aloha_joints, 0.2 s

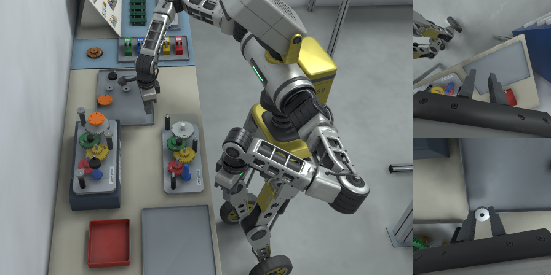R joints 91 57 -111 110 -96 71 59, 404 -251 912, 0 0 -100, -8 -100 0, 26. L joints 133 77 -114 122 -73 101 -9, 333 325 1122, 0 0 -100, 80 59 0, 26. Torso joints 466. Base. Camera 726 1016 2261, -27 -60 -76, -93 36 5
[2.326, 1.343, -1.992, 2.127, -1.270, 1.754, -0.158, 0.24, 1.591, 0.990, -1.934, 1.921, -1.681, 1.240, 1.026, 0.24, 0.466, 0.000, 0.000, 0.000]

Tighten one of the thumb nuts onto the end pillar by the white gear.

[2.326, 1.344, -1.992, 2.127, -1.270, 1.754, -0.158, 0.24, 1.648, 0.968, -1.895, 2.032, -1.647, 1.316, 1.059, 0.00, 0.466, 0.000, 0.000, 0.000]
